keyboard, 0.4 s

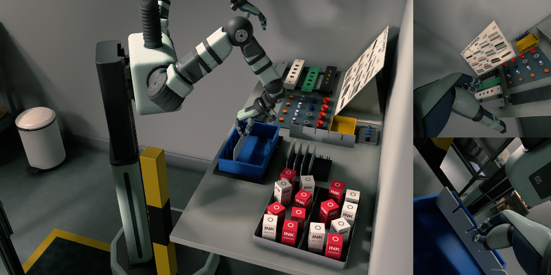R 104 971 1374, -7 100 -1, -98 -7 20, 0, tips 13 34 104, 18 46 105, 3 45 105, -11 43 102. L 163 731 1776, 0 100 0, -99 0 -17, 81, tips 13 10 103, 18 -89 104, 3 -89 105, -11 -90 102. Base. Camera 1076, -2 58 81, 100 3 0

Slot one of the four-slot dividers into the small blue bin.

R> a1 f37 s1 i1 l1
